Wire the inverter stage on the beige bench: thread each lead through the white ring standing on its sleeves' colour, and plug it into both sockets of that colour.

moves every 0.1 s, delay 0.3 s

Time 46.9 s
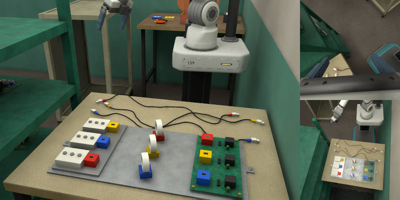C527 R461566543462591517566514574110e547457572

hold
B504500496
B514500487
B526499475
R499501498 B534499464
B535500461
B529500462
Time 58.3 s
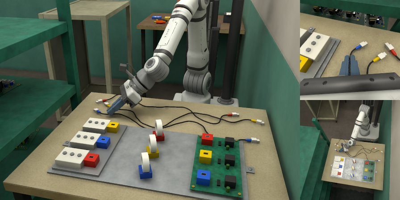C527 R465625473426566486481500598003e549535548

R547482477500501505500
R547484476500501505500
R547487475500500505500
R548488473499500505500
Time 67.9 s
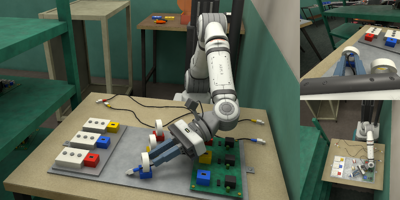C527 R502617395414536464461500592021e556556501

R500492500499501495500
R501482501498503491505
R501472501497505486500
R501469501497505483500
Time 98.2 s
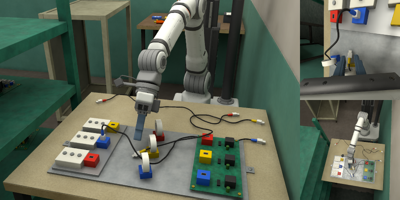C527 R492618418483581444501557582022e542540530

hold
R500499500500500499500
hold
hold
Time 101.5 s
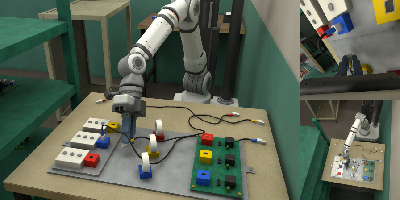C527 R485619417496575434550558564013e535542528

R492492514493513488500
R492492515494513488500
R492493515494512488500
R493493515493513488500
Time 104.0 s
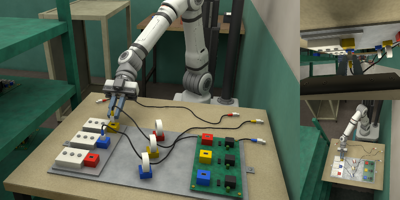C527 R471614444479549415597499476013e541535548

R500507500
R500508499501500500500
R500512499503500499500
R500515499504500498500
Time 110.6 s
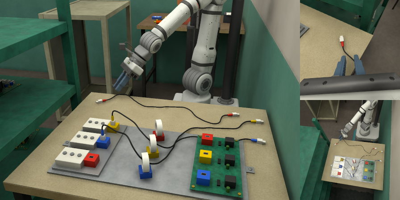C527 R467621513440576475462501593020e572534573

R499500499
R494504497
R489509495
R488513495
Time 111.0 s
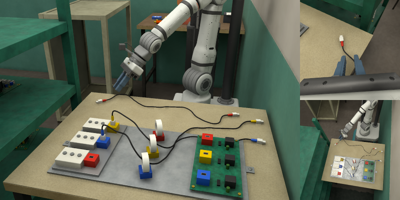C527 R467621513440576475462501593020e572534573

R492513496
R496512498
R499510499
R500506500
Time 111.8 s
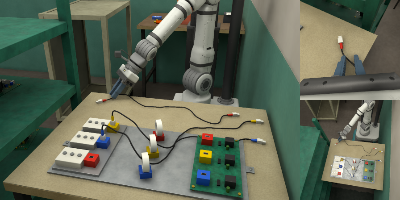C527 R462628511439575475462501593020e564533568

hold
hold
hold
hold
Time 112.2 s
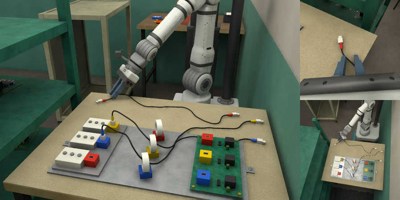C527 R462628511439575475462500593016e564533568

hold
hold
R505494488500500501500
R512485476499500502500
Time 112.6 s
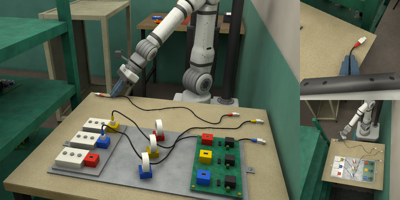C527 R462628512439575475462500593003e564533568

R522478467498500504500
R531479464498500504500
R537481462498501505500
R541484463498501505500
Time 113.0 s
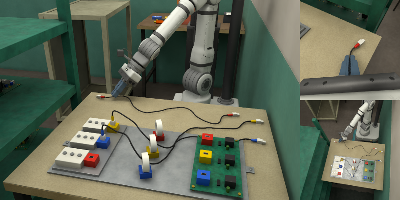C527 R465624505437574475462500593003e565533569

R543487464497500505500
R544488465497500504500
R545490465498501504500
R545492465498501504500
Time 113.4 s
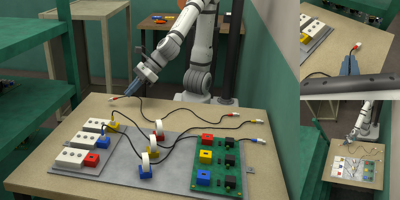C527 R481616490432568474463499593003e566533575

R545494465498500504500
R546494465498500504500
R546495465498501504500
R545497464498501504500
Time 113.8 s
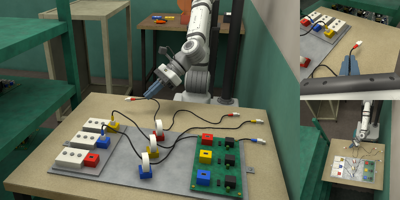C527 R502612474427562472464500593003e560533572

R544498463499501504500
R542500462499500505500
R536502459498500505500
R528504459498500504500
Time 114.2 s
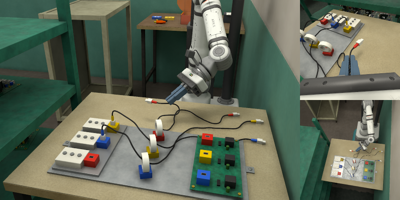C527 R521610459422556471465500594003e559533558

R514506463498500504500
R503507471499500503500
R498505483499500502500
hold
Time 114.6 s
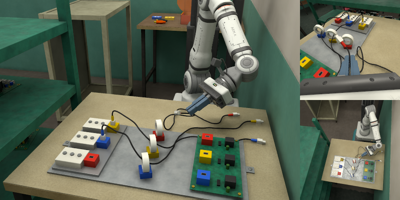C527 R533611444419551471466500594003e563535544

hold
hold
hold
hold
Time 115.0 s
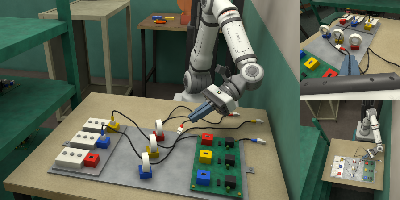C527 R533613438418548470466500594003e565537535

hold
hold
hold
hold
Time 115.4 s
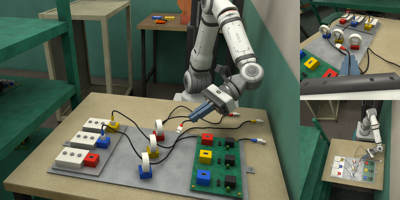C527 R533613438418549470466500594003e565537535

hold
R500500501500505499500
R500501502500509499500
R500502503500513498500
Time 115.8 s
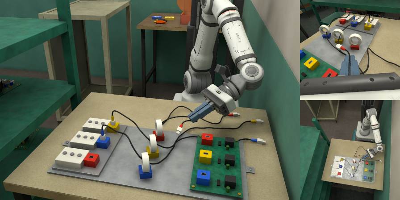C527 R533613439418549470466500594003e565537535

R500502505500516498500
R500502505500517498500
R499502504500518498500
R499502504500518498500
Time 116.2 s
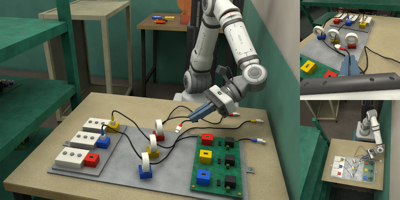C527 R533613440416550482479501598003e566538531

R498503503501518498500
R498503503500517498500
R497502503500517498500
R498501503500514498500
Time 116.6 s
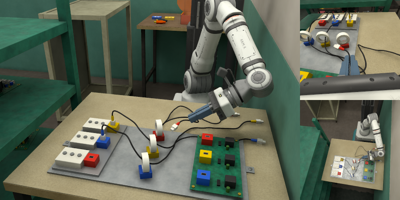C527 R533614441415553504505501600003e567542523

R498501502500511498500
R499501501500507499500
hold
R500500500
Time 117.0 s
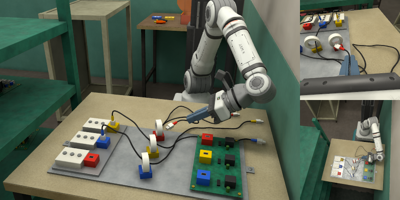C527 R532615442420556523528500596003e566546514

hold
hold
hold
hold
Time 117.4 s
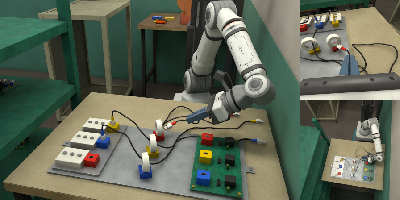C527 R531615442421556526531500595003e566547513

hold
R500499500
R496497497
R491496494
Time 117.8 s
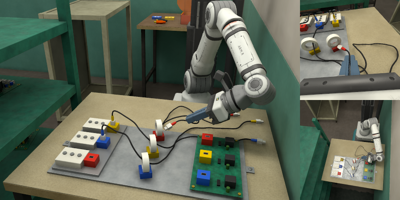C527 R531615442421556526531500595003e566547513

R487497493
R486498494
R485500495
R485501495499499500500
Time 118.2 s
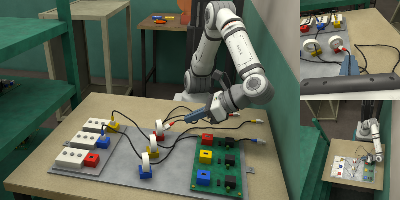C527 R528614440421556526531500595003e565548512

R485502495499499499500
R485503495500498499500
R485505495500494501500
R486506496501491503500
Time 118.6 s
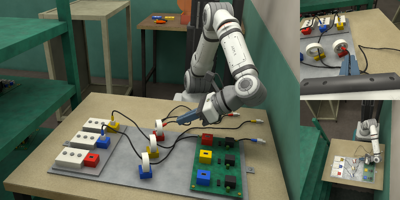C527 R523615439421556525530500595003e563548511

R487506498501490504500
R489506498500491504500
R491505498500493503500
R494503499500496501500
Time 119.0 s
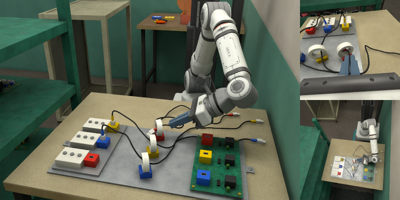C527 R517617437418555518522500598003e561548511

R497502499
R499500500
hold
hold
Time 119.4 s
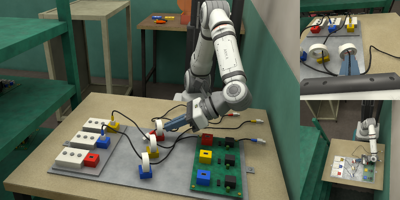C527 R513619436415552511513500599003e560547513

R500499500500500500519
hold
hold
hold
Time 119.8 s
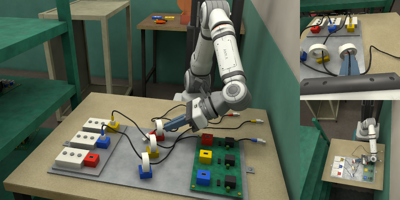C527 R513619436415552511513500599006e560547513

hold
hold
hold
hold
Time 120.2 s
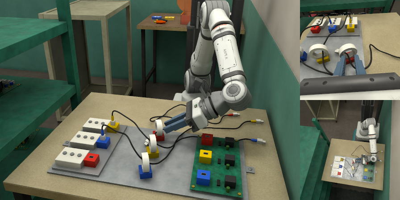C527 R513619436415552511513500599022e560547513

R501495500501496498500
R501488500502492495500
R501481500503489492500
R500480499503487490505
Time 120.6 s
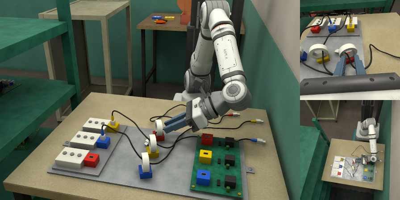C527 R513619436415552511513500599022e560547513

R497480497503486489500
R494480496503486489500
R490485493504486489500
R487490491504486489500
